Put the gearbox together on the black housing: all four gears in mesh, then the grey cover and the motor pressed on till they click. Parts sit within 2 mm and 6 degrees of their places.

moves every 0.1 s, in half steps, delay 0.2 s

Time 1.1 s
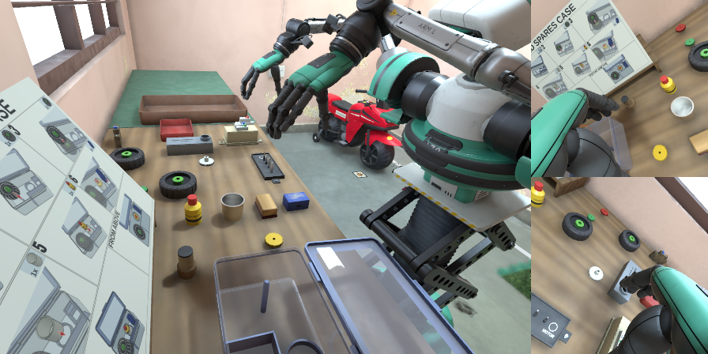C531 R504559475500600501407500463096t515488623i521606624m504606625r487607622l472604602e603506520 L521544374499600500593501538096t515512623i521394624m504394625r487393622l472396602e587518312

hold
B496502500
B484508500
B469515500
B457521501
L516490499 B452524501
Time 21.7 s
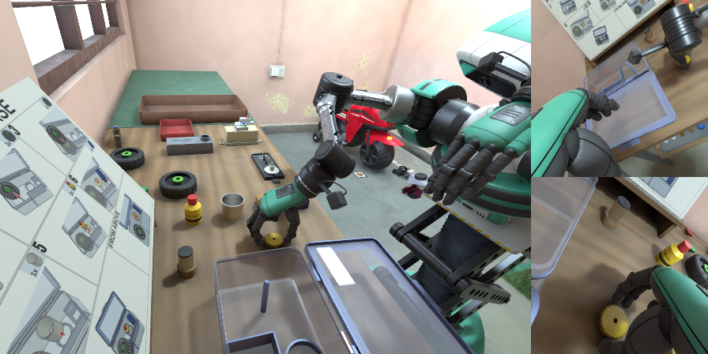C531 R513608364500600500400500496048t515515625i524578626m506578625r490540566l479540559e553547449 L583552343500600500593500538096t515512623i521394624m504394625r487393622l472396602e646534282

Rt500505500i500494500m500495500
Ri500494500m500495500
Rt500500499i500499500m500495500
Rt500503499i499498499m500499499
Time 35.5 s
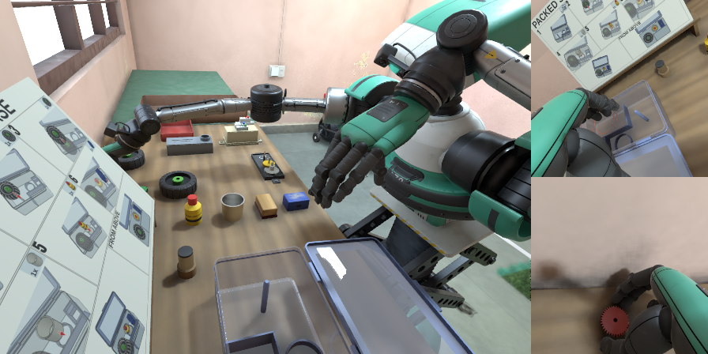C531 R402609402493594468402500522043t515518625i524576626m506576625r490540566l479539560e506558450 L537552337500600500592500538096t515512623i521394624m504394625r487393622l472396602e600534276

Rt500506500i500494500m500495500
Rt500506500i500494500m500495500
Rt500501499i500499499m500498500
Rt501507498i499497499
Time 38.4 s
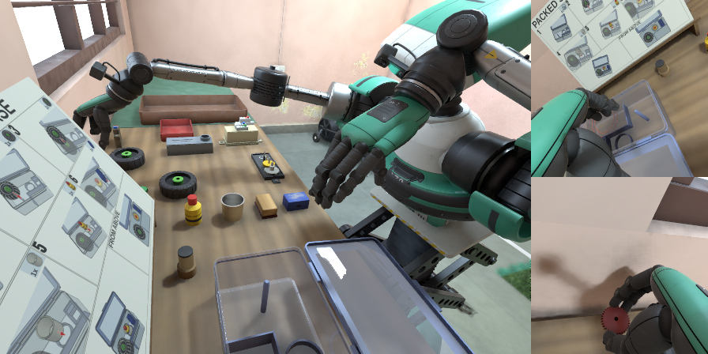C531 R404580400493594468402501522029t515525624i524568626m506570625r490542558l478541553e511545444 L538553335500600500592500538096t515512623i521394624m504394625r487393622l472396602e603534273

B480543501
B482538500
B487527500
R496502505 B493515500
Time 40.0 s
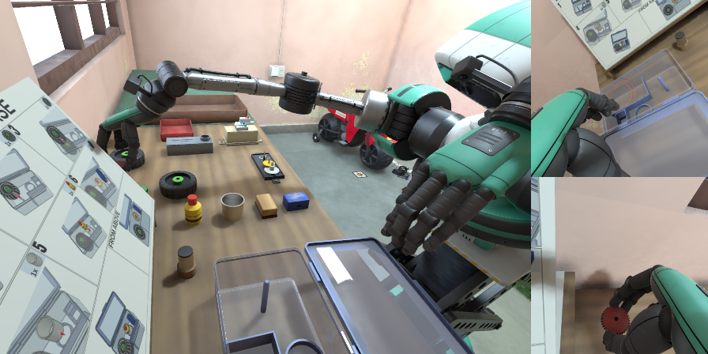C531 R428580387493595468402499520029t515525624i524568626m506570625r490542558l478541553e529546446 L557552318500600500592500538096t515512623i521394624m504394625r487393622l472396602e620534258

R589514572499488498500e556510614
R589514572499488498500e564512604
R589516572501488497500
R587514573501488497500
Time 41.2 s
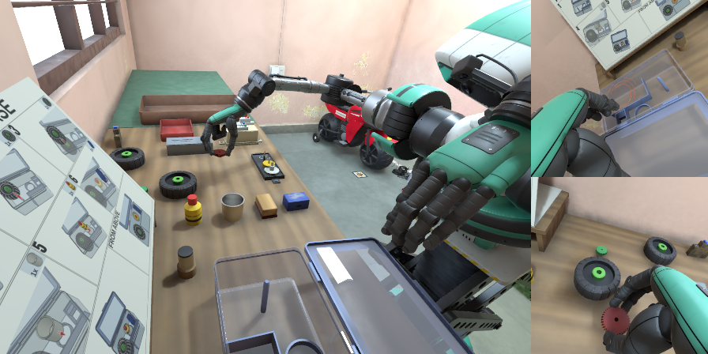C531 R479589430500595468400499498029t514524625i524567625m506569625r490542557l478541553e576556496 L557552318500600500592500538096t515512623i521394624m504394625r487393622l472396602e620534258

R586516571502488499500
R586516571502488499500
R581514567499488498500e599526499
R567510557499490498500e581526493
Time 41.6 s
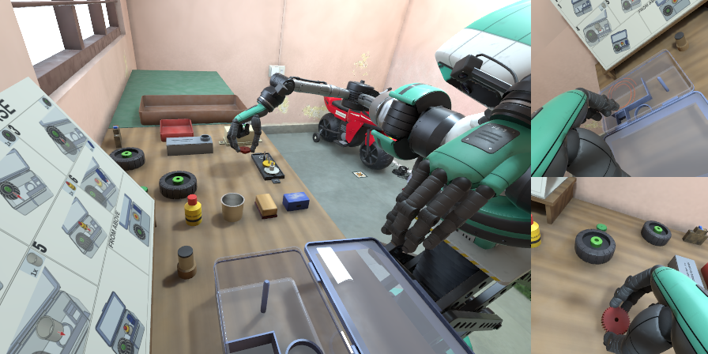C531 R497592444502595468400499490029t513524625i524567625m506569625r490542557l478541553e598561500 L557552318500600500592500538096t515512623i521394624m504394625r487393622l472396602e620534258

R550508541499492498500
R530504524
R515502512
hold
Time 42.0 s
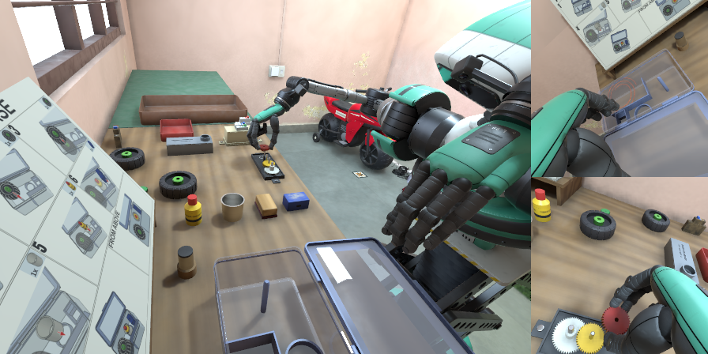C531 R509594454505595468401499484029t513524625i524567625m506569625r490542557l478541553e611565498 L557552318500600500592500538096t515512623i521394624m504394625r487393622l472396602e620534258

hold
Rt503508498
hold
hold
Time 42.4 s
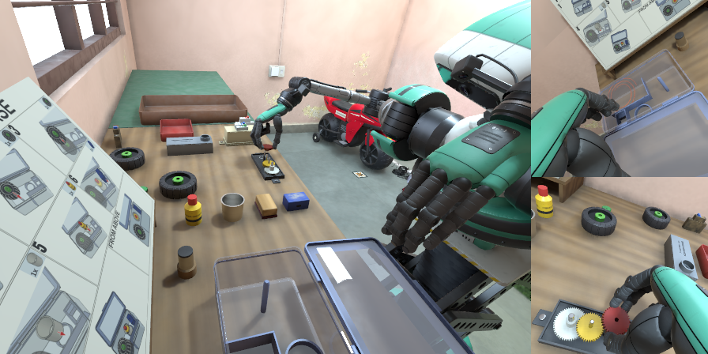C531 R510594455505594468401500484029t514524625i524568625m506569625r490542557l478541553e611565498 L557552318500600500592500538096t515512623i521394624m504394625r487393622l472396602e620534258

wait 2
R502500499
hold
Rt500508499i499495499
hold
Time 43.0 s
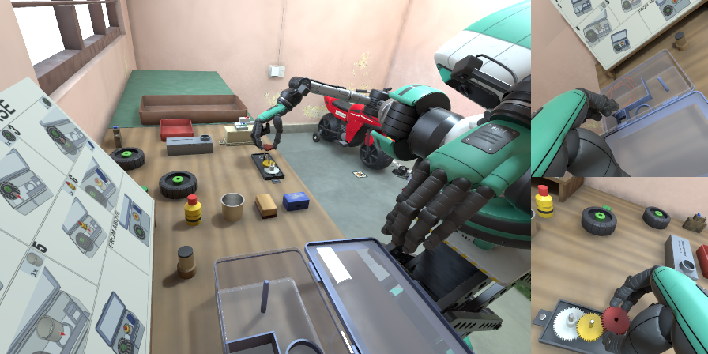C531 R510594455505594468401500484029t515524624i524568625m506569625r490542557l478541553e611565498 L557552318500600500592500538096t515512623i521394624m504394625r487393622l472396602e620534258

hold
R502508499503500501500
R505516497504500502500
R503516498504500502500
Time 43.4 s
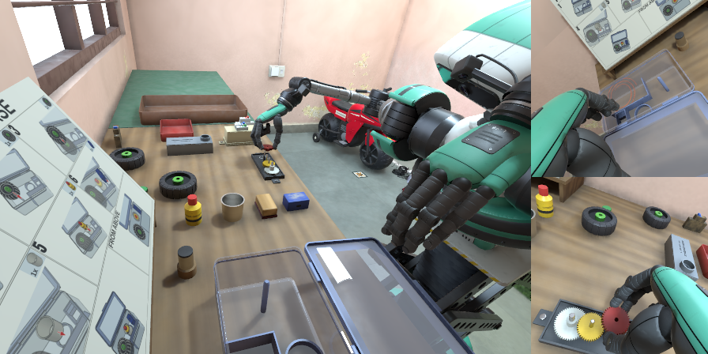C531 R510595455505595468401500484029t514524625i523568625m506569625r490542557l478541553e612565498 L557552318500600500592500538096t515512623i521394624m504394625r487393622l472396602e620534258

R500510500
R497506499
R497506499
R500506500
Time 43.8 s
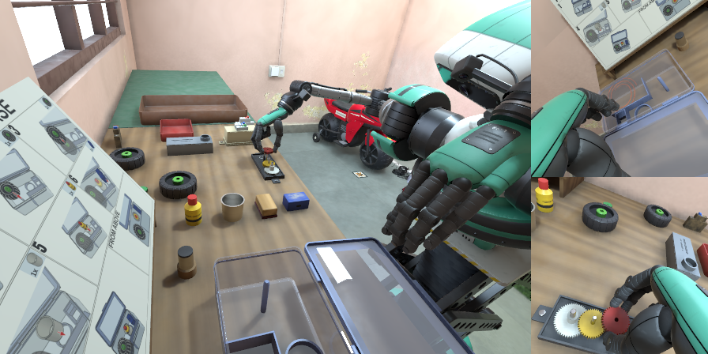C531 R511598455504595470401499484029t514524625i523568625m506569625r490542557l478541553e612565498 L557552318500600500592500538096t515512623i521394624m504394625r487393622l472396602e620534258

R501506502
hold
hold
hold
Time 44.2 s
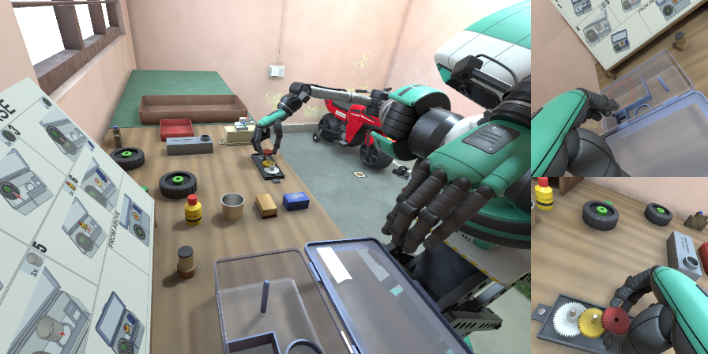C531 R511599455504595470401499484029t514524625i523568625m506569625r490542557l478541553e613564498 L557552318500600500592500538096t515512623i521394624m504394625r487393622l472396602e620534258

R500510500
R500522500
R500528500
R500526500
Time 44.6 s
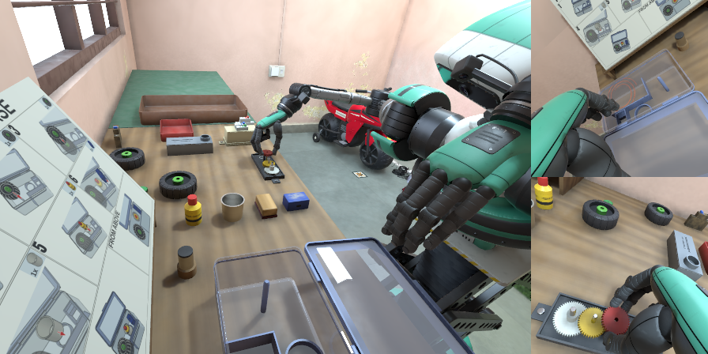C531 R511601455504595470401499484029t514524625i523568625m506569625r490542557l478541553e613564498 L557552318500600500592500538096t515512623i521394624m504394625r487393622l472396602e620534258

R500516500
hold
hold
Rt501506498i500496499
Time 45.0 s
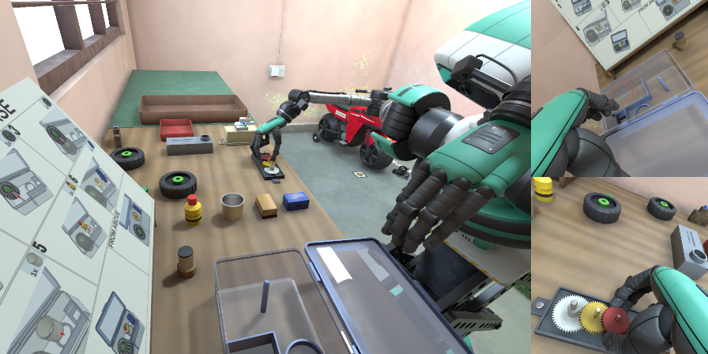C531 R511604455504595470401499484029t514524625i523568625m506569625r490542557l478541553e613564498 L557552318500600500592500538096t515512623i521394624m504394625r487393622l472396602e620534258

Rt500502500i500499500m500499500
R500498500t500499500i500501500m500501500
Rt500499500i500502500m500502500
Rt500499500i500502500m500502500
Rt500498500i500502500m500503500
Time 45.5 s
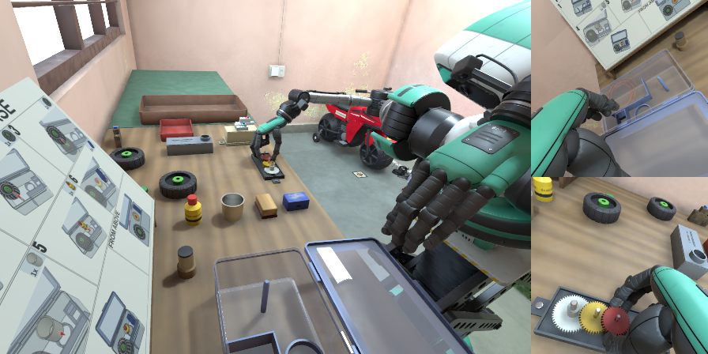C531 R511604455504595470401499484032t514523625i524569626m506570625r490542557l478541553e613564498 L557552318500600500592500538096t515512623i521394624m504394625r487393622l472396602e620534258

Rt500496500i500504500m500504500
Rt501496500m500502500r500500502l500500502
R500498500t501499500i500501500m500499500r500499504l500499504
R496474498m500499500r500499504e494506502
